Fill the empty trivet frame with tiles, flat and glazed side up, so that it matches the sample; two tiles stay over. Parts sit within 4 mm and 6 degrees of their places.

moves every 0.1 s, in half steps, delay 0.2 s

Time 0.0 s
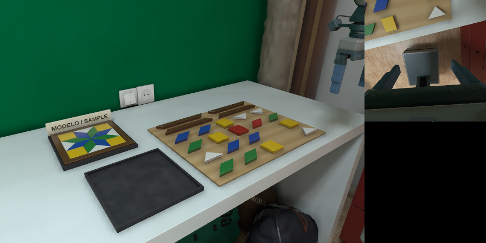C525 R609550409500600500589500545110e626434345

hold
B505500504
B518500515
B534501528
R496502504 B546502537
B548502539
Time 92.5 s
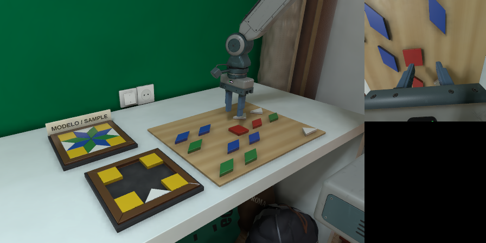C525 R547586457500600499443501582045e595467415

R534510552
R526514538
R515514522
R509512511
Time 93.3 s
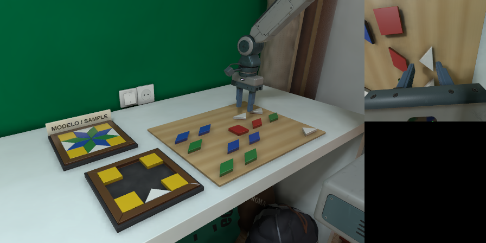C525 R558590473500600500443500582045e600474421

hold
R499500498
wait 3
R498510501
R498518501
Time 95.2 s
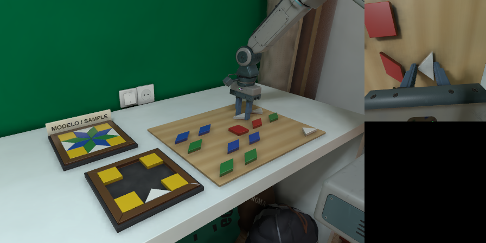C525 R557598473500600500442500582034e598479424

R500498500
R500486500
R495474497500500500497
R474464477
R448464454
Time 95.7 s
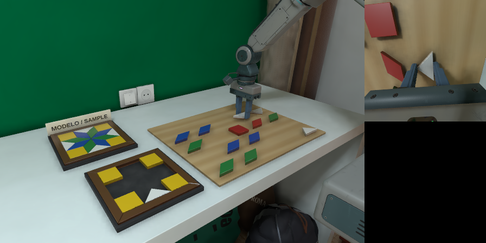C525 R557596473500600500442500582034e598478423

R426474436
R414488428
R410498423
R409500422
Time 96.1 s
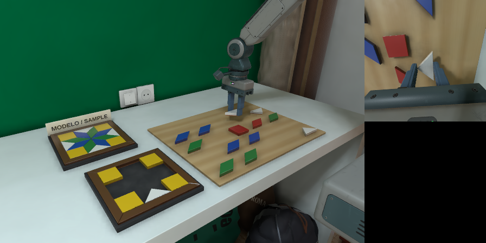C525 R543590460500600500442501582034e590472417

R409500422
R410500423
R410500423
R410500423501500502500
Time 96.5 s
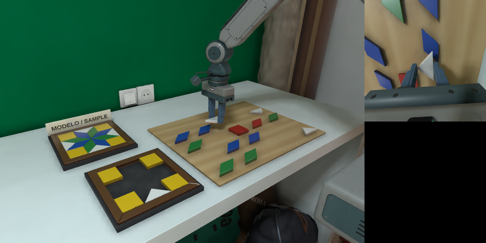C525 R523590443500600499442501582034e577471410

R409498422
R409498422
R410500423500502500500
R410500423
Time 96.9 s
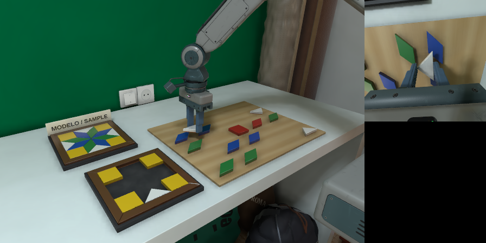C525 R504590426500600500442500582034e565473401

R410500423
R410500423
R413500423
R417500428
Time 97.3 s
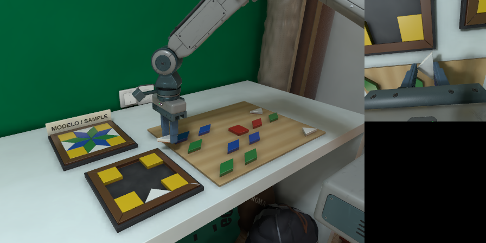C525 R485590410500600500443500582034e553478392

R426502436
R439506446
R451510457
R462512469
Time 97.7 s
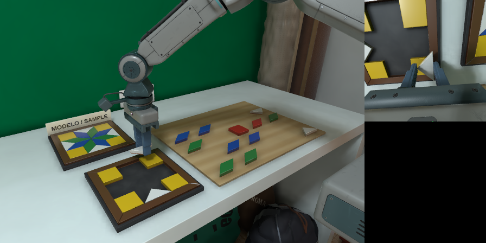C525 R469591396500600500443501582034e543486384

R477512480
R490510490
R498506497
hold
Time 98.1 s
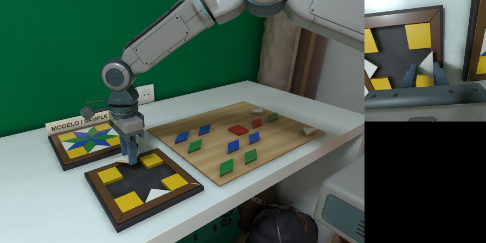C525 R464593391500600500443501582034e539491381

hold
R500500500
R501504502
R500508503
R500508503500498500500
R500508500
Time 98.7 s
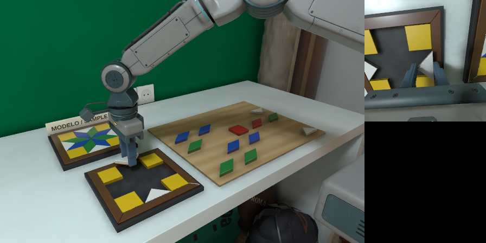C525 R463594391500600500443500582034e539491381

R502508499
R502510499
R500508500
R500504500
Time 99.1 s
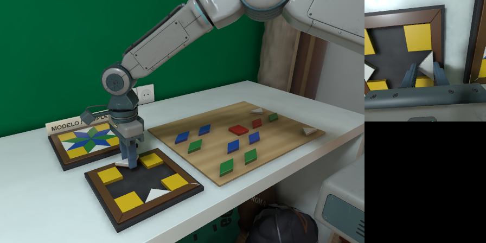C525 R463596391500600500443500582034e538492381

hold
hold
hold
R500500500500500500506
hold
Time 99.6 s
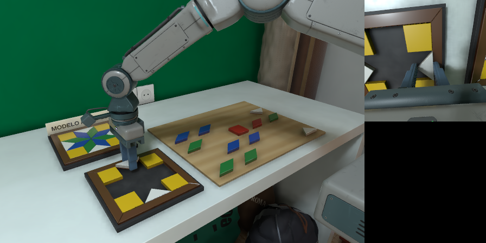C525 R463597391500600500443500582034e538493381

hold
hold
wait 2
R501486502
R504472505
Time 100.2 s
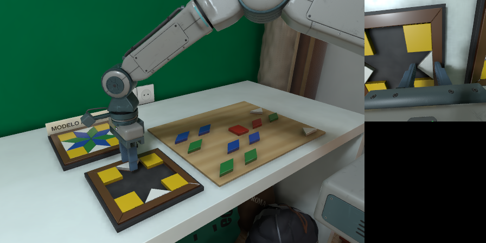C525 R463597391500600500443500582040e538493381

R521454517
R542448533
R570456559
R592476577
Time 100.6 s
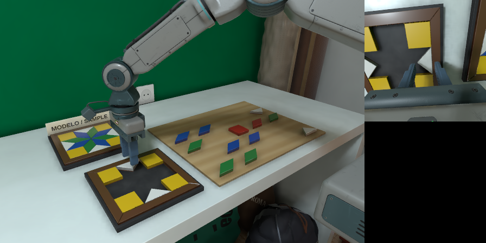C525 R465592392500600500443500582040e540489382

R603492587
R605498587500500500505
R606500587
R606498587
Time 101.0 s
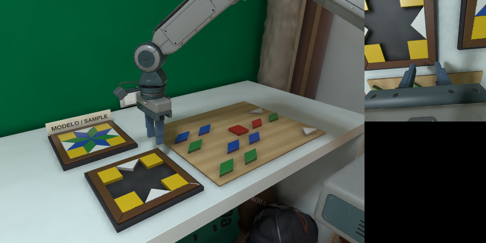C525 R483586407500600500443500582040e553476391

R604500586
R604500586
R606500587
R606498587
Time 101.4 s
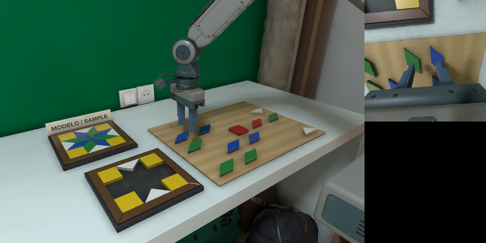C525 R505586426499600500442500582045e567470400

R604500586
R603500587
R606500587
R606500587499500498500
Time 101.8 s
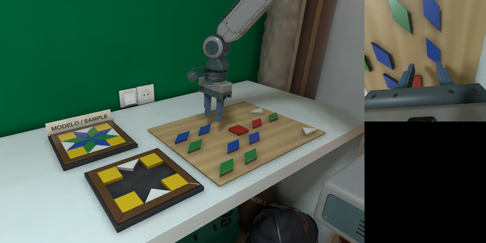C525 R527586445499600500442500582045e581467409

R604500586
R600500584
R595500578
R585500571
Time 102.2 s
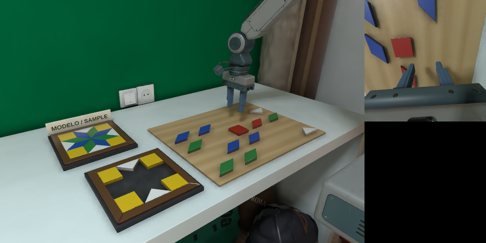C525 R552586466500600499442500582045e599470418

R573504559
R561508551
R548510541
R537512530
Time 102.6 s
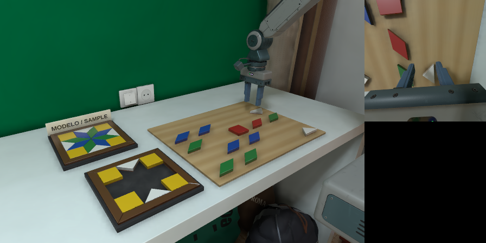C525 R568586479500600500442500582045e607473422

R522512518
R510512510
R502508503
hold
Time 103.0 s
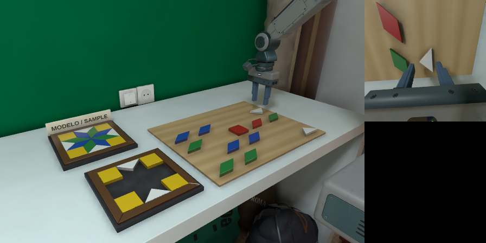C525 R576588486500600500442500582045e611477425

hold
hold
R500508500
R500518500
R500528500
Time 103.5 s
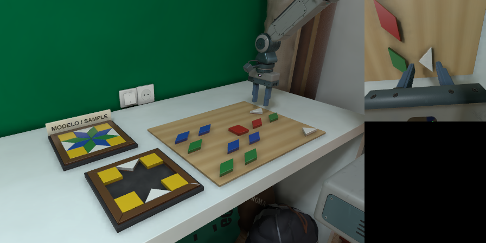C525 R577590487500600500442500582045e611478426

R499532498
R499528498
R500520500500500500497
R501514502
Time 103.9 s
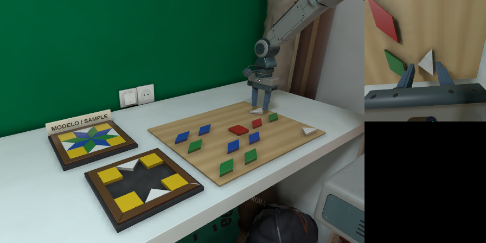C525 R576595486500600500442500582045e610481427

R501508502500500500497
R500504500
R500500500500500500497
R500500500
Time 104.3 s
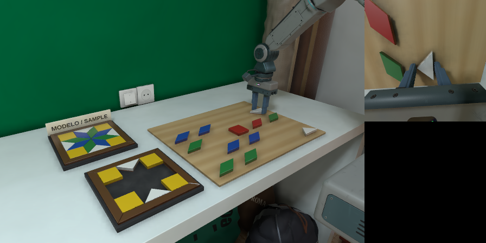C525 R576598487500600500442500582039e610483428

R500500500500500500497
hold
R500500500500500500497
R500498500
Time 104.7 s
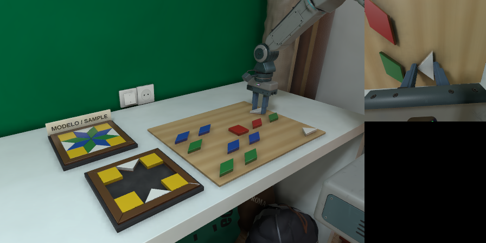C525 R576598487500600500442500582034e610483428

R499488498
R495474494500502500497
R478464476500506500500
R457462453500512500500
R438474432502522499500
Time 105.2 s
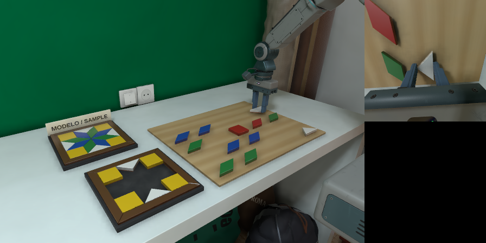C525 R576596486500600500443500582034e610481427

R428486419502530499500
R421496414500538500500
R421498414500546500500
R420500413500550500500
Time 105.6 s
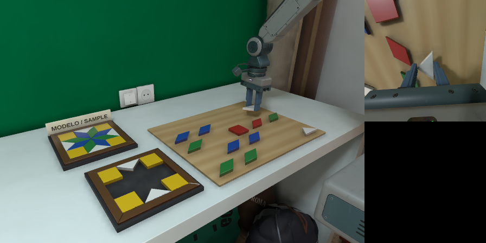C525 R564590473500600500456500590034e602472420

R420500413500552500500
R421500414500554500500
R421500414500556500500
R421498414500558500500
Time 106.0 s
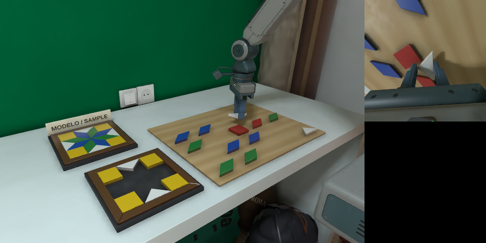C525 R545590452500600500495500600034e583465408

R421498414500558500500
R423500413498556501500
R423500413500554500500
R421498414500552500500
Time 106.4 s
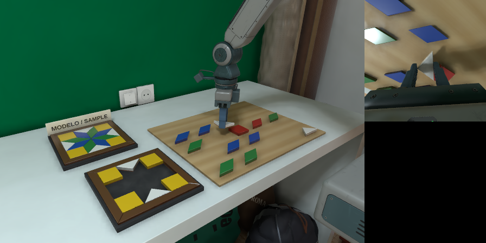C525 R528590433500600500537500593034e569463395

R420498413501548502500
R421500414501544502500
R424500415500538500500
R425500416500530500500
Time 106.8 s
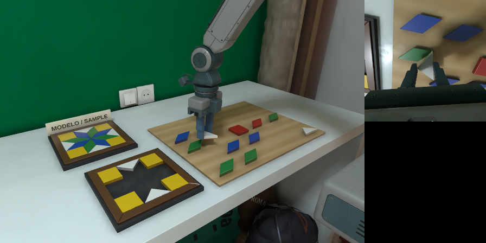C525 R514590417500600500566500576034e560464385

R428502422500520500500
R437502430500510500500
R448506442
R458508454
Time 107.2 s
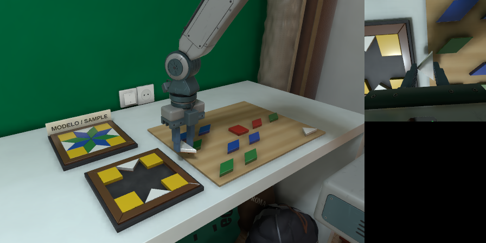C525 R496590397500600500582500558034e548467369

R467510465
R481512479
R491512489
hold
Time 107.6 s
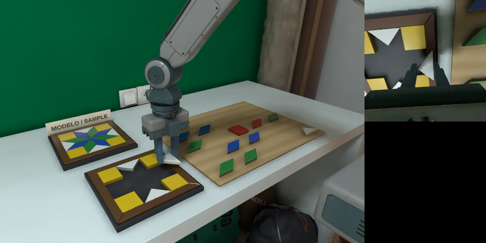C525 R488592388501600500582500557034e545470365

hold
hold
hold
hold
R500502500500502500500
